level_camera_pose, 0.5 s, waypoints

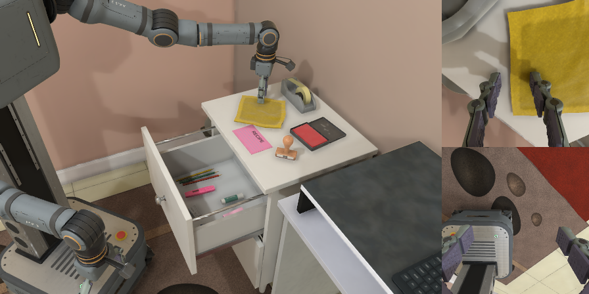R -282 864 462, 0 100 0, -41 0 -91, 106. L 143 755 1127, 0 100 0, -25 0 -97, 40. Camera 1048, 0 67 75, 100 0 0
R430716366500600500459500409106 L536689532500600500475500403040

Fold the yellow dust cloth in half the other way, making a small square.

R429716366500600500459500409106 L536690532500600500475500403040
